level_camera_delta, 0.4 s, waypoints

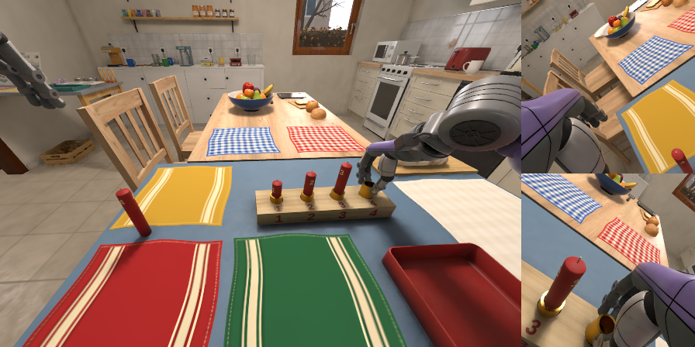R 257 262 333, 0 100 1, -6 -1 100, 22, tips 15 28 124, 24 64 125, 6 66 125, -10 43 56. L -318 65 234, 0 100 0, 5 0 -100, 96, tips 15 12 123, 21 -106 124, 4 -106 125, -13 -107 122. Base. Camera 332, 0 57 82, 100 0 0

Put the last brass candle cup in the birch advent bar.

R501514500499501500486t502514496i499493498m501493497r500500500 L500500500 B499500500
